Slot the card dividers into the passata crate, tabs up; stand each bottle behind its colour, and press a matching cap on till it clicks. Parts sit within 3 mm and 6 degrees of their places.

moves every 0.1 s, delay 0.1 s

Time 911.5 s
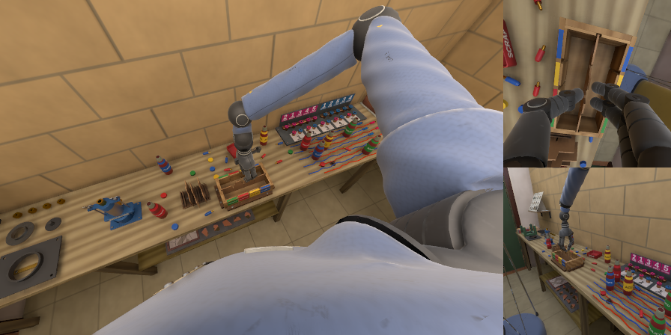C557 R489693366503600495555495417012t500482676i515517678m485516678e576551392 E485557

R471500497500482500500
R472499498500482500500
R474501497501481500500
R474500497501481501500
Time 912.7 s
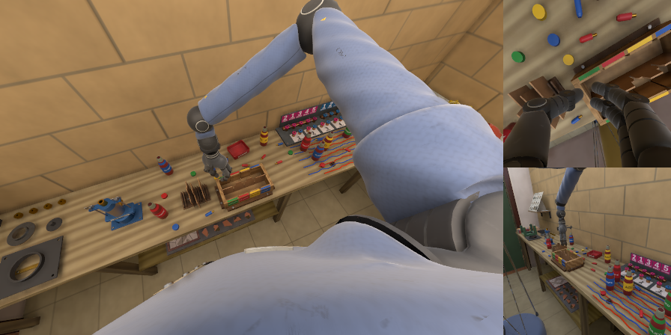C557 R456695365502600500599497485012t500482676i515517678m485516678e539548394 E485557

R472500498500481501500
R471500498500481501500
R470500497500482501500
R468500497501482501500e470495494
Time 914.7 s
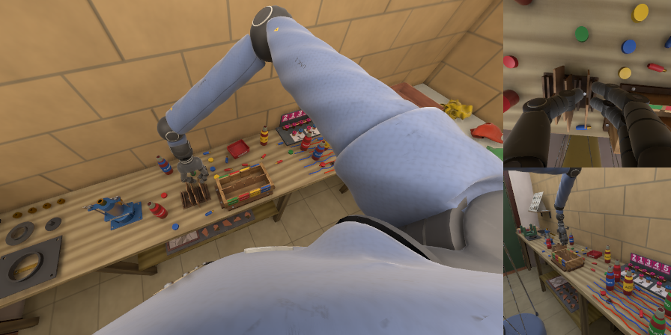C557 R427704363500600499590500543012t500482676i515517678m485516678e511551388 E485557

R500513500
R500510499
R500505498
hold
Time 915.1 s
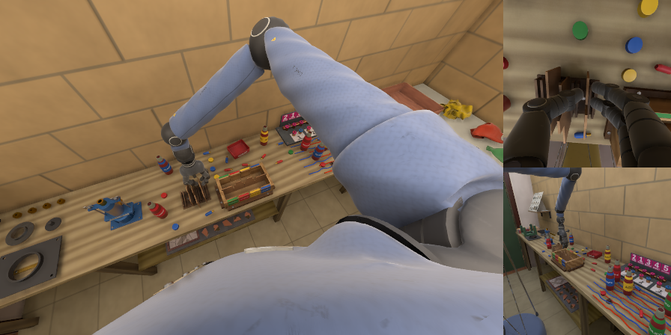C557 R428710363500600500590500543012t500482676i515517678m485516678e510556387 E485557

R499499499
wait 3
Rt500504500i500495500m500495500
hold
hold
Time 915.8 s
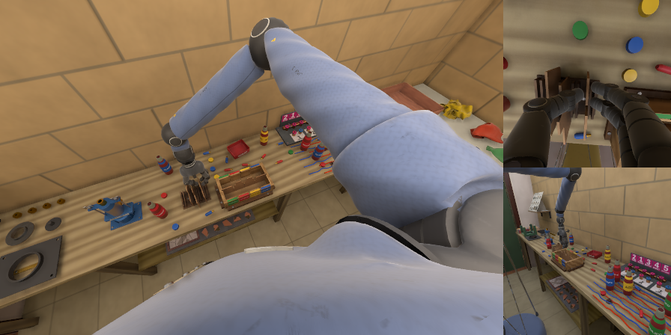C557 R428710363500600500590500543008t500484676i515515678m485514678e510556387 E485557

Rt500504500i500495500m500495500
Rt500504500i500495500m500495500
Rt500499500i500495500m500495500
Rt500504498i500497498m500497498
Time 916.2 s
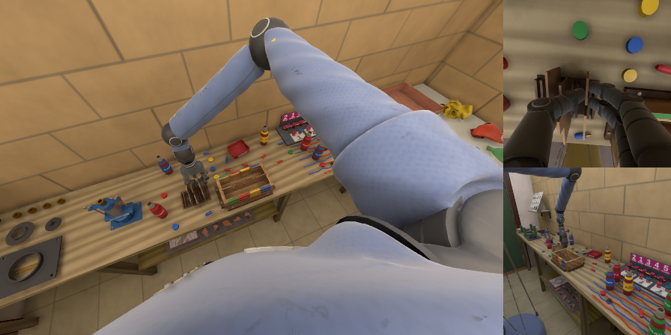C557 R428710363500600500590500543001t500487677i515510679m485510679e510556387 E485557

Rt500509496i500494497m500494497
Rt500515494i500493496m500492496
Rt500513494i500492496
Rt500513494i500491496m500490496
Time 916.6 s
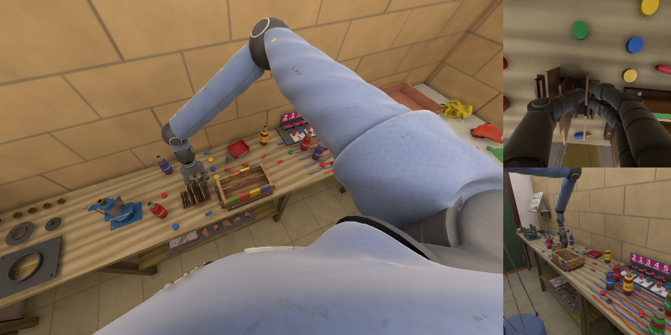C557 R428710363500600500590500543000t500488676i515509678m485510678e510556387 E485557

hold
hold
R499493499
R499486499
R499474499
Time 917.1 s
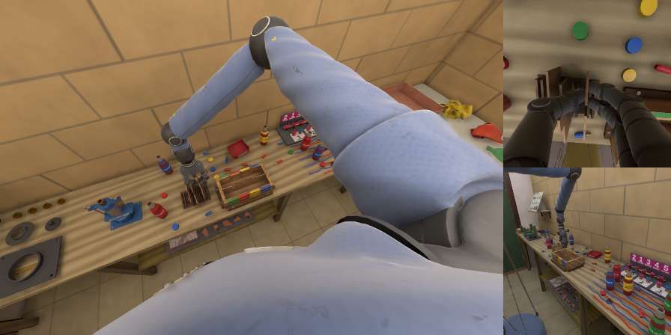C557 R428708363500600500590500543000t500488676i515509678m485509678e510556387 E485557

R500464498500501499500
R501456499499501498500e504468501
R503454499e507466501
R514462502e517472503
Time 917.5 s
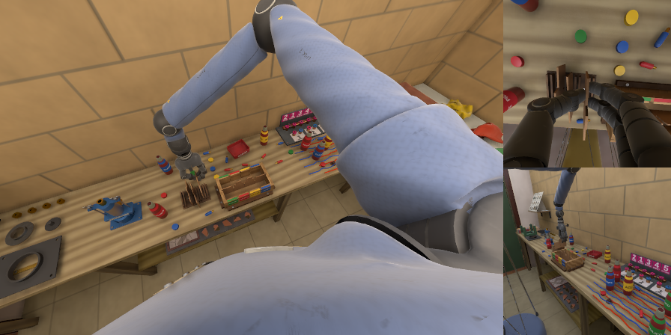C557 R428692363501600499591499542000t500488676i515509678m485509678e512545388 E485557

R528475505499500498500
R542489507498500498500
R549496509498501498500
R552500510498501498500
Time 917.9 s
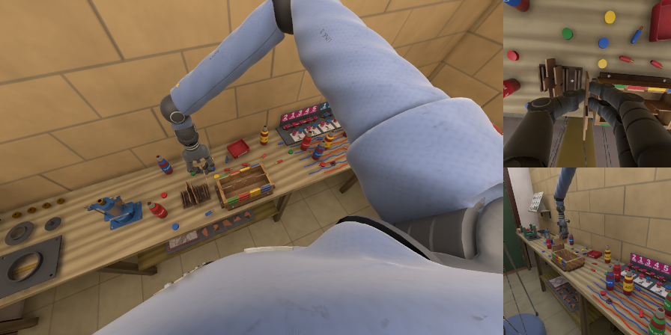C557 R442684366503600498591498542000t500488676i515509678m485509678e524535391 E485557

R552500510498501498500e542494505
R551499509498501497500
R551499509498500497500
R552500509498500497500
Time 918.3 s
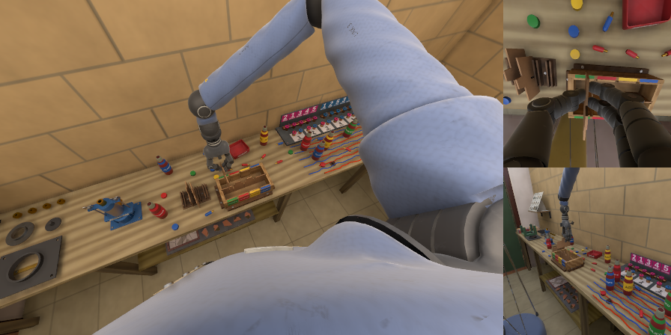C557 R464684371505600495591497541000t500488676i515509678m485509678e542533393 E485557

R552499509
R551499510499501498500e554511498
R549501509499501498500e560525497
R540507507e550531496
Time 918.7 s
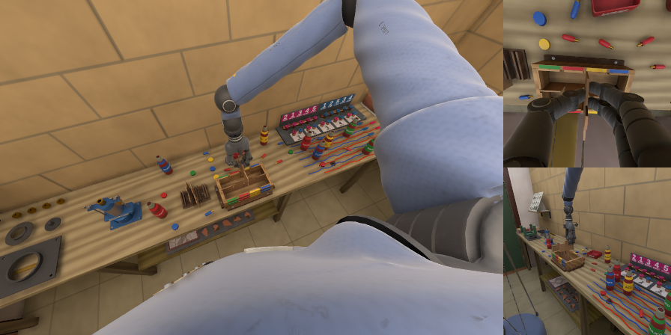C557 R486684376508599493591495540000t500488676i515509678m485509678e563532393 E485557

R529511505499500499500e532520497
R515513502e512515498
R504509500500500499500
R500506498
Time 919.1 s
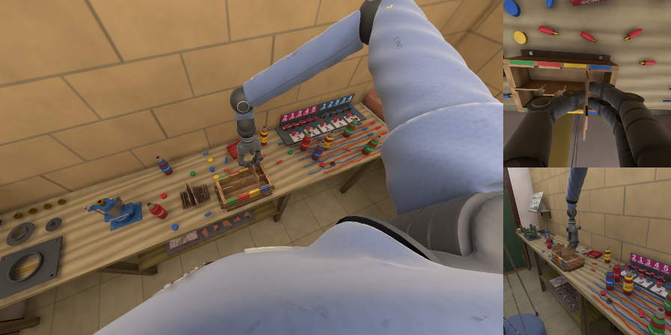C557 R496689378509599492591496540000t500488676i515509678m485509678e578541392 E485557

hold
hold
hold
hold
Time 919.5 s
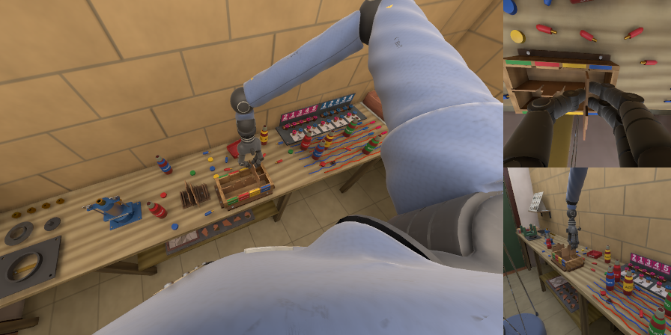C557 R497689378509599492591495540000t500488676i515509678m485509678e578542392 E485557

hold
hold
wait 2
R498499498
hold
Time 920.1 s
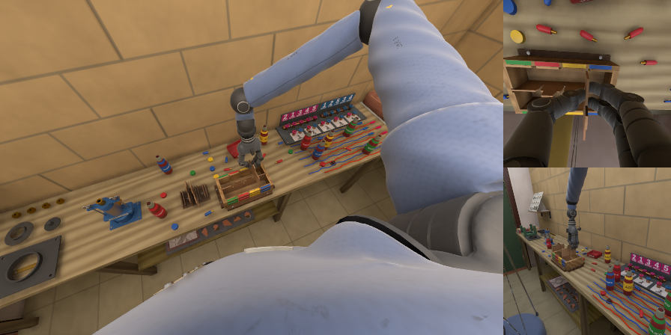C557 R497689378509599492591495540000t500488676i515509678m485509678e578542392 E485557

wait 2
R500500499
R500502500
R500503500499500500500
R499504499
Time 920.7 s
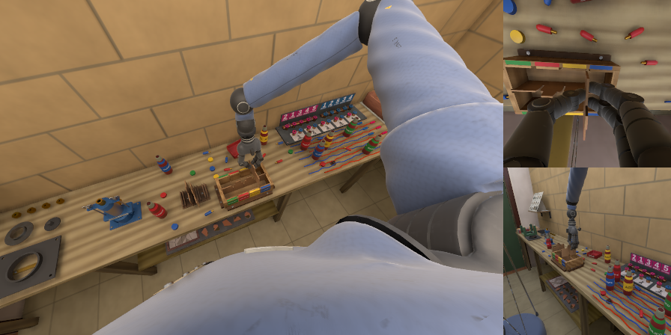C557 R497690378509599492591495540000t500488676i515509678m485509678e578542392 E485557

R499504500
R498503501
R498502501501500500500
R499503499503500501500
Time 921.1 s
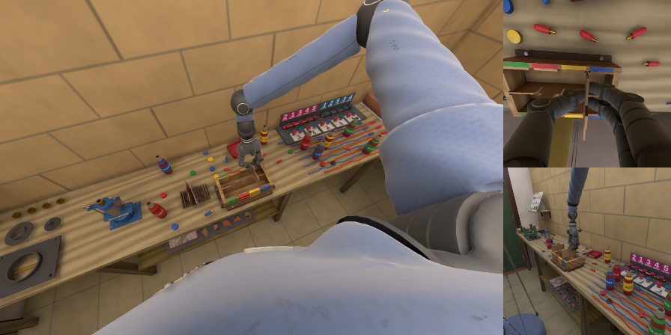C557 R497692379509599491591496540000t500488676i515510678m485509678e577544392 E485557

R500504497504500501500
R501504495505500502500
R500503495505500502500
R500501497
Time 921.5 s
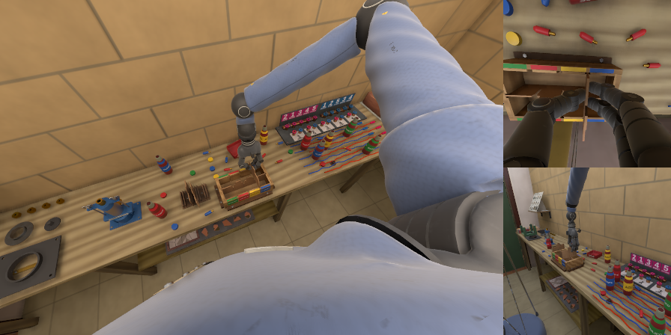C557 R497694378507600495591495540000t500488676i515510678m485509678e578545392 E485557

hold
R500499499501500500500
hold
hold
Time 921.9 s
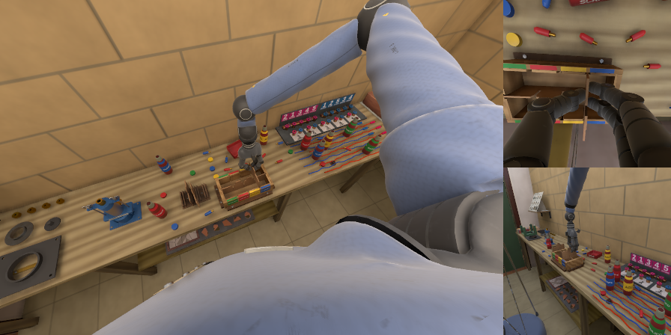C557 R497695378506600498592495540000t500488676i515510678m485509678e579546392 E485557

R499500497501500501500i500490496m500488495e506506499
R500502497t500514493i500489495m500487494e510512499
R500505497502500501500e511516498
R500506497e511517498
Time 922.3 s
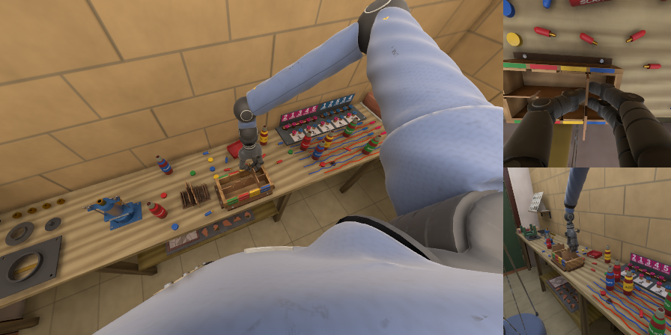C557 R497696377506600499591495540000t500488676i515510678m485509678e581548392 E485557

R500508497e505516498
R499511498
R499513498
R499515498
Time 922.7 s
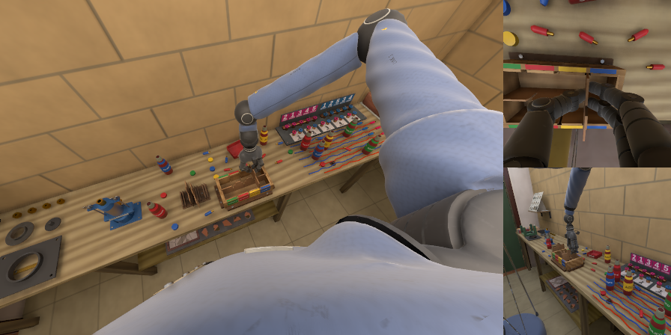C557 R497700377505600501592495540000t500488676i515509678m485509678e582554391 E485557

R499514499
R499513499
R499511498
R499510498
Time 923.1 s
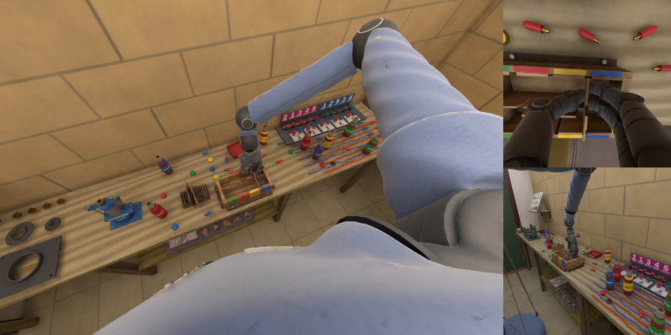C557 R497705377505600500592495540000t500488675i515509677m485509678e581559391 E485557

R499509498
R499507498
R499504499
hold
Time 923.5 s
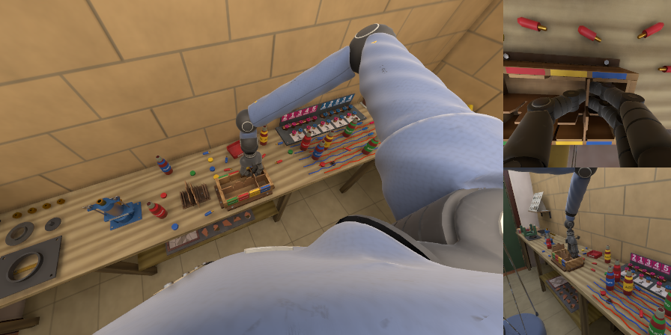C557 R497709377505600501592495540000t500489675i515510677m485510678e581561391 E485557

R499501499
R499499499
R499499499
hold
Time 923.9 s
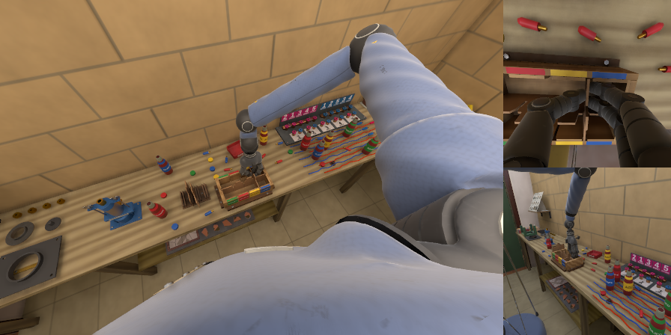C557 R497709377505600501591495540000t500489675i515510677m485510677e581561391 E485557

hold
Rt500507497i500494498m500493497
R499498499t500500499i500499500m500499500
Rt500499500i500501500m500501500
R498498499t500498500i500503500m500503500
Rt500497500i500503500m500503500
R499498499
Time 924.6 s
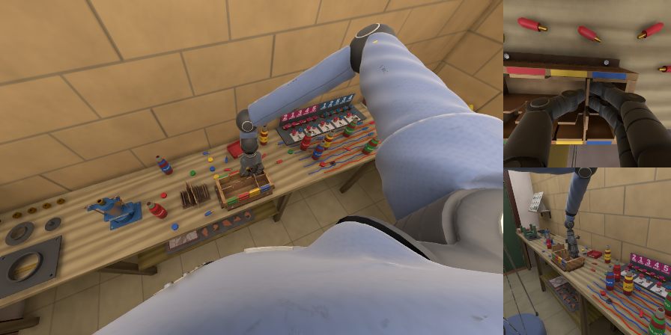C557 R497709377505600501592495540003t500487675i515512678m485512678e581561391 E485557

Rt500499500
Ri500502500m500502500
Rt500499501m500503500
Rt500498501i500502500
Rt500498501i500502500
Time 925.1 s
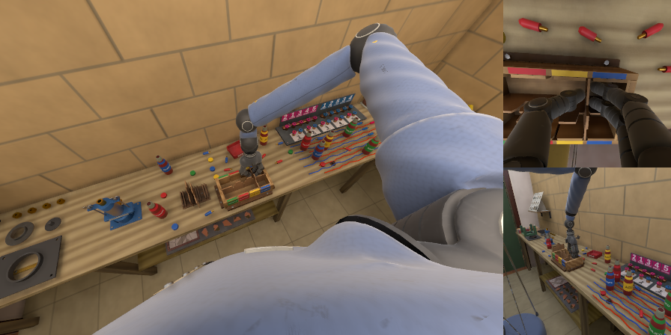C557 R497709377505600501592495540008t500485675i515515678m485515678e581561391 E485557

R500499499
Rt500499500
Rt500499500
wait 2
R499493498
R499486498
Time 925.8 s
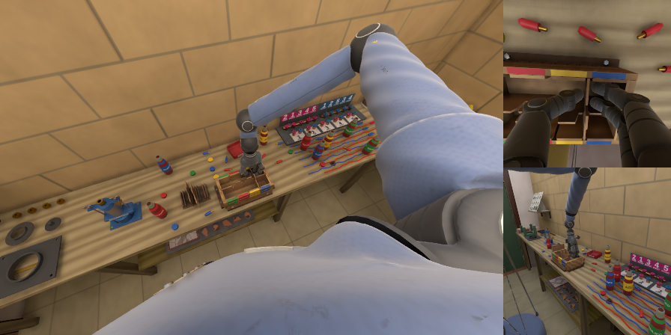C557 R497709377505600501592495540012t500482676i515517678m485517678e581561391 E485557

R499475499
R498467498e506478500
R492465495e498477501
R483469491500499500500e490481503
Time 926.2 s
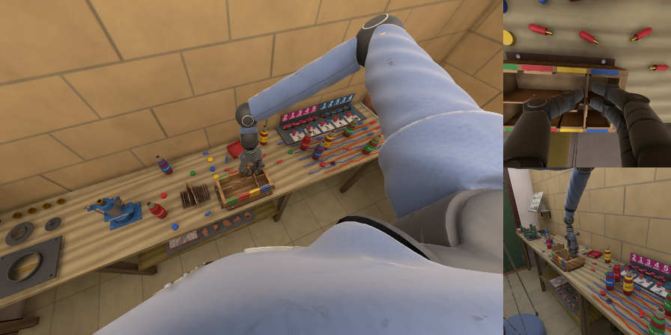C557 R497700377505600501592495540012t500482676i515517678m485517678e583555391 E485557

R470481484e477493506
R459492480500499500500e464503507
R453499477500499500500e456508507
R452501476499499501500e456508505
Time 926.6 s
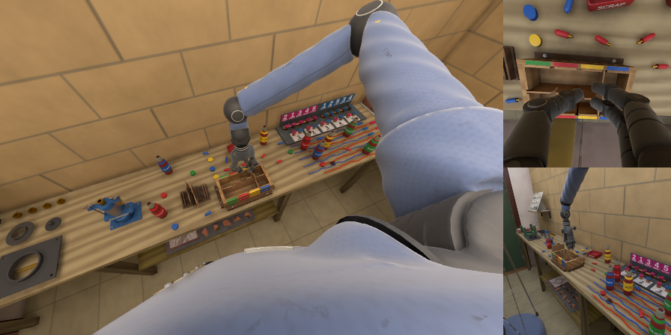C557 R486691371504600501591496541012t500482676i515517678m485517678e572550393 E485557

R452501475499499501500
R453500475500498501500
R453501475
R453501476500499502500
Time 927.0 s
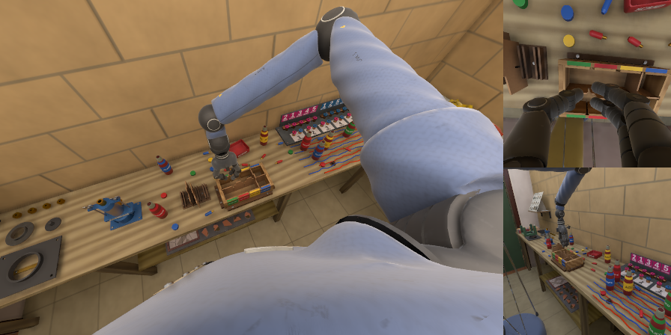C557 R466692361503600500590497543012t500482676i515517678m485517678e552554394 E485557

R452501476500499502500
R453501476500499501500e453509494
R453501475500499501500e454507493
R455500477500499501500e459508492
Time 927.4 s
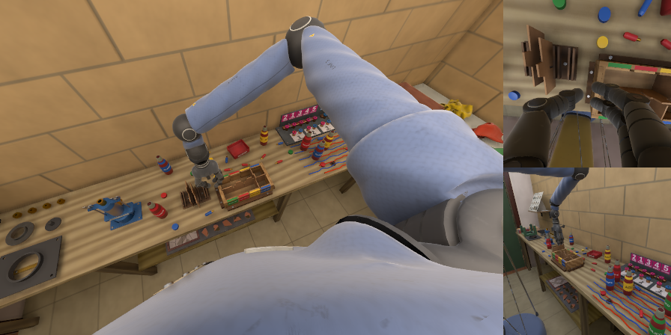C557 R446693351502600500590498544012t500482676i515517678m485517678e531558392 E485557

R461500480500499501500e465506492
R469500484
R480500489
R488499493
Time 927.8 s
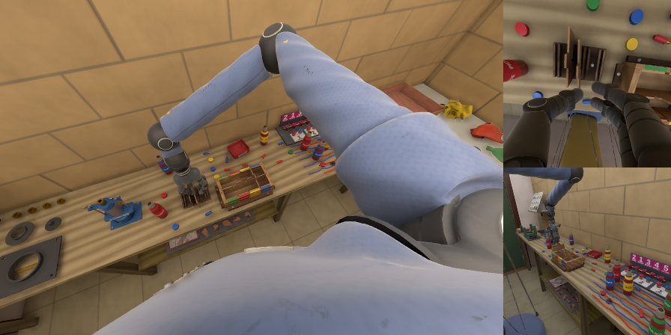C557 R430694343501600500589499545012t500482676i515517678m485517678e515560389 E485557

R494499497
hold
hold
hold
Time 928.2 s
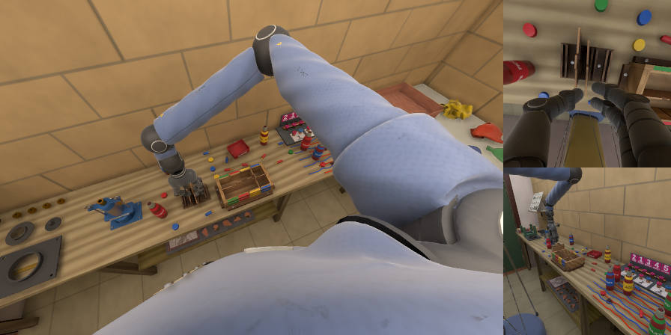C557 R427694341501600500589499545012t500482676i515517678m485517678e512561388 E485557

hold
R499505498
R500512498
R500522499
R500527499
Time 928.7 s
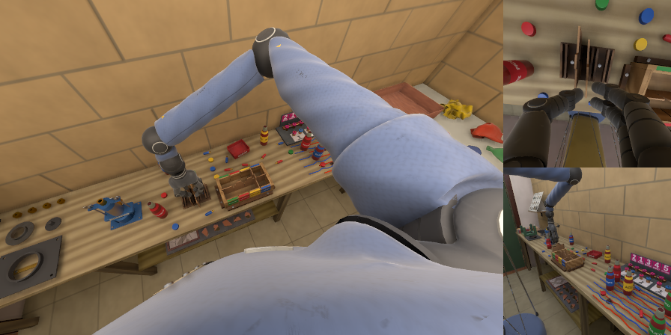C557 R427696341501600500589499545012t500482676i515517678m485517678e512563388 E485557

R500525499
R500519499
R499513499
R500510498
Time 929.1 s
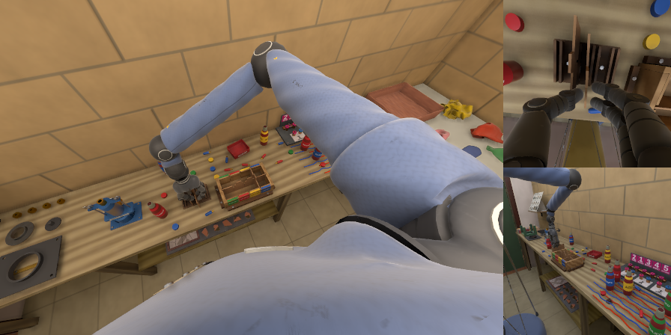C557 R427707341501600500589499545012t500482676i515517678m485517678e511570386 E485557

R500505498
Rt500497501
hold
Rt500496502
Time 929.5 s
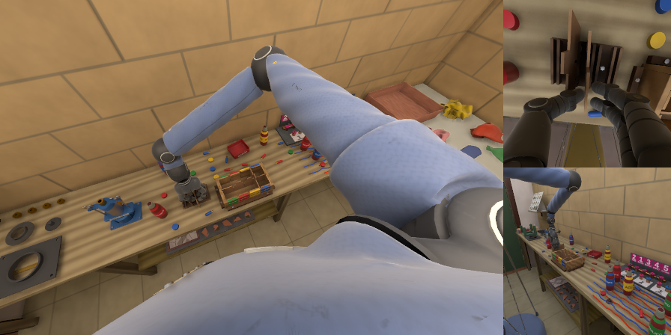C557 R427709341500600500589500545010t500484675i515517678m485517678e511572386 E485557

Rt500495502
hold
Rt500501501i500496500m500496500
Rt500503501m500495500
Rt500503501i500495500m500495500
R499500499t500504500i500495500m500495500
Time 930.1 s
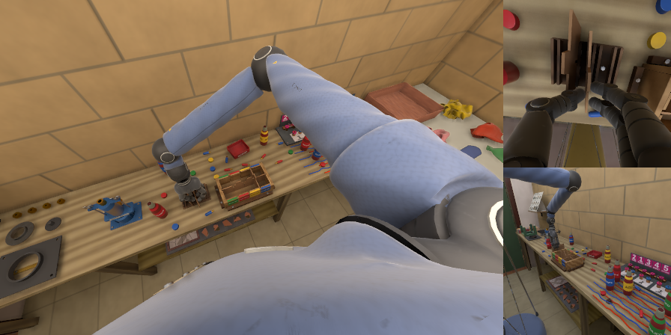C557 R427709341500600500589500545005t500486676i515514678m485513678e511572386 E485557

Rt500505500i500495500m500495500
R500499499t500501500i500499500m500499500
Rt500505497i500497498m500496498
Rt500510495i500493497m500492496
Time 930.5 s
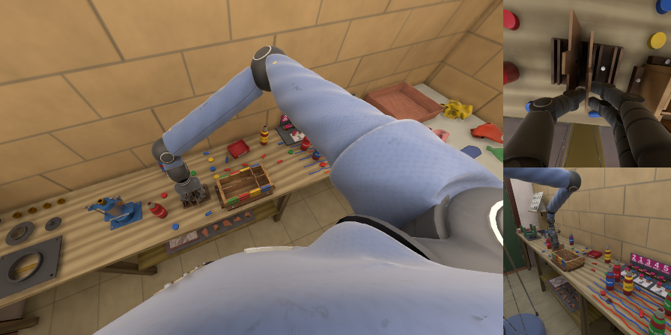C557 R427709341501600500589500545001t500488677i515512679m485511679e511572386 E485557

Rt500514493i500490495m500490495
Rt500513494
Ri500490496m500490496
hold
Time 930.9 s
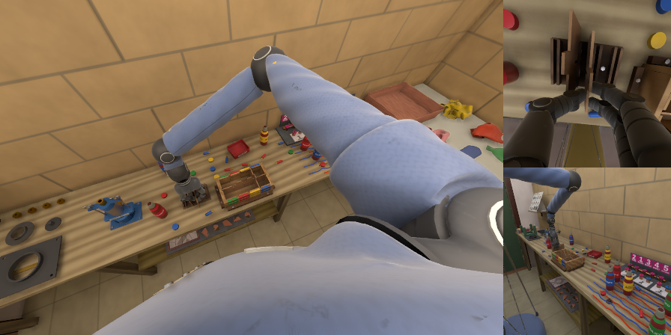C557 R427710341501600500589499545000t500489676i515511677m485510678e511572386 E485557

hold
R499493499
R499486499
R499474499
R500464498
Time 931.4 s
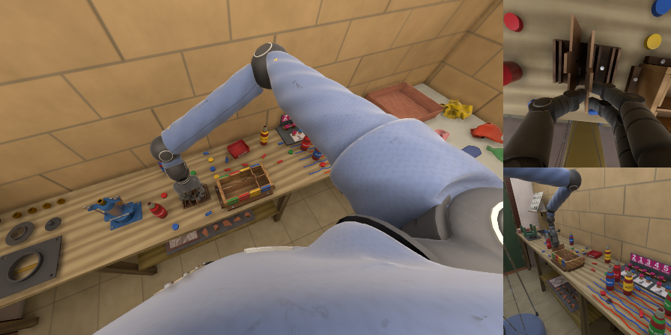C557 R427706341501600500589500545000t500489676i515511678m485510678e511570386 E485557

R500454498501500500500
R503451499502501500500
R512460501
R525473504501501499500e522476507
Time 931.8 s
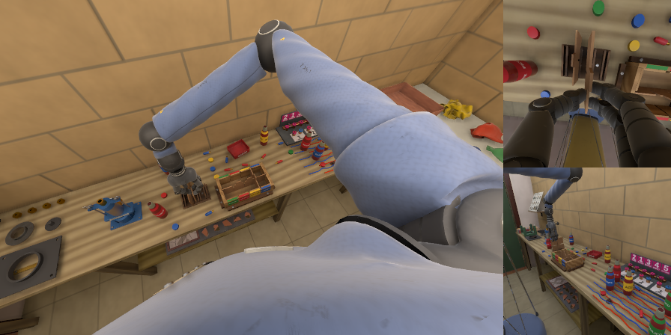C557 R429687341500600502590499545000t500489676i515511678m485510678e514558388 E485557

R539485507501501499500
R548492509502501499500
R552496510502501499500
R553496510502502499500
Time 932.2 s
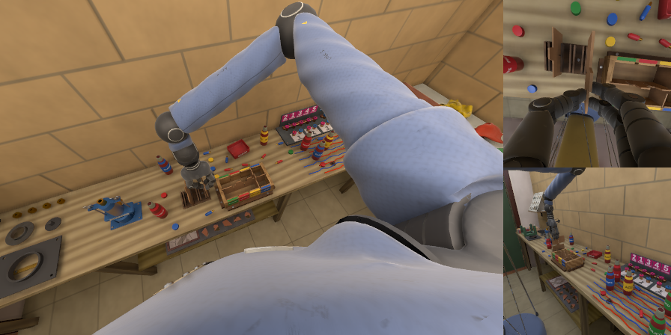C557 R446681345500600504590498543000t500489676i515511678m485510678e527551392 E485557

R552497509503502500500
R552497509e552492503
R553497509502501499500
R551497509502501499500
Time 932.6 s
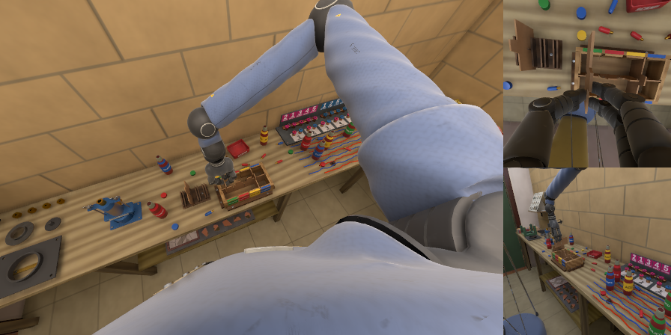C557 R469680350500600508591497541000t500489676i515511678m485510678e548547394 E485557

R548500509502501499500
R542505508502501499500
R529515505
R515523501501501499500e514516499
